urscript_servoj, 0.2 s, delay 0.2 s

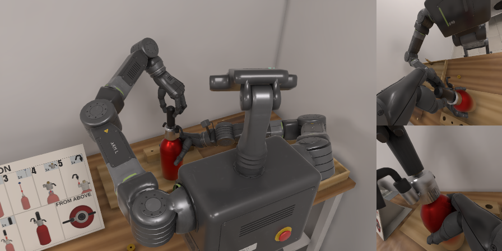R joints 60 45 -83 109 44 -20 91, 454 2 121, -12 83 -55, 99 14 1, 89, tips 15 -2 125, 21 106 122, 4 98 127, -13 100 123, -28 99 105. L joints 98 8 -78 55 126 -104 -84, 460 -8 314, 1 1 -100, 78 62 2, 25, tips 15 -26 125, 23 -65 126, 6 -65 125, -10 -43 56, -22 -42 51. Torso joints 362. Base. Camera -443 359 1002, 71 -34 -61, -43 -90 1
servoj([1.0480, 0.7877, -1.4511, 1.8968, 0.7701, -0.3495, 1.5906]) # right
rq_move(19) # right
set_thumb([0.015, -0.002, 0.125]) # right
set_index([0.021, 0.106, 0.122]) # right
set_middle([0.004, 0.098, 0.127]) # right
set_ring([-0.013, 0.100, 0.123]) # right
set_little([-0.028, 0.099, 0.105]) # right
servoj([1.7167, 0.1383, -1.3655, 0.9638, 2.2069, -1.8155, -1.4612]) # left
rq_move(190) # left
set_thumb([0.015, -0.026, 0.125]) # left
set_index([0.023, -0.065, 0.126]) # left
set_middle([0.006, -0.065, 0.125]) # left
set_ring([-0.010, -0.043, 0.056]) # left
set_little([-0.022, -0.042, 0.051]) # left
set_torso([0.362])
set_base([0.000, 0.000, 0.0000])

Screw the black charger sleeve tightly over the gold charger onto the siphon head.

servoj([1.0584, 0.7871, -1.4599, 1.8958, 0.7857, -0.3580, 1.5901]) # right
rq_move(58) # right
set_thumb([0.016, 0.025, 0.127]) # right
set_index([0.020, 0.100, 0.124]) # right
set_middle([0.004, 0.080, 0.126]) # right
set_ring([-0.013, 0.092, 0.124]) # right
servoj([1.7668, 0.4392, -1.4512, 1.4736, 2.0405, -1.2294, -0.5531]) # left
rq_move(167) # left
set_thumb([0.016, -0.022, 0.125]) # left
set_index([0.024, -0.071, 0.126]) # left
set_middle([0.006, -0.070, 0.125]) # left
set_ring([-0.010, -0.041, 0.059]) # left
set_little([-0.021, -0.040, 0.053]) # left
